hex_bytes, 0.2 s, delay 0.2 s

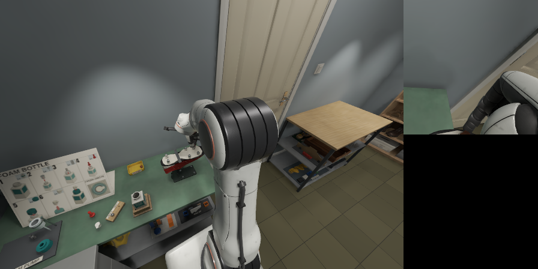R -45 623 638, 3 100 1, 25 -1 97, 3, tips 22 48 177, 23 80 179, 9 64 89, -14 61 80, -31 59 72. Base. Camera 835, 0 65 76, 100 0 0

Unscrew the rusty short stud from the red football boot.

7FA7FE7DF7DC8048FDF2B7FB7E38027FE82D804800800800800800800800800800800800800
